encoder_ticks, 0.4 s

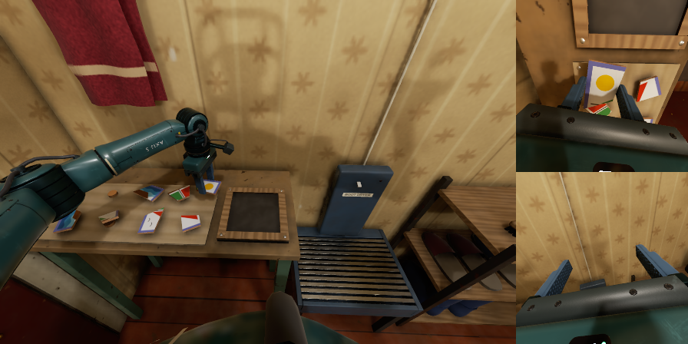R joints 15 63 53 139 -117 87 22, 360 -427 1266, 99 -13 -7, -12 -99 9, 110. L joints 72 34 -71 75 -106 94 -61, 553 216 857, -1 -1 -100, -99 15 1, 52. Torso joints 352. Base. Head 6 40. Camera 114 8 1290, 76 8 -64, 10 -100 0
2216,2762,2654,3627,715,3035,2294,110,2865,2433,1240,2898,842,3119,1359,52,352,0,0,2048,2113,2504

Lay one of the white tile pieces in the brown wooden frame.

2216,2762,2654,3627,715,3035,2293,110,2878,2267,1216,2820,816,3118,1506,44,352,0,0,2048,2111,2504
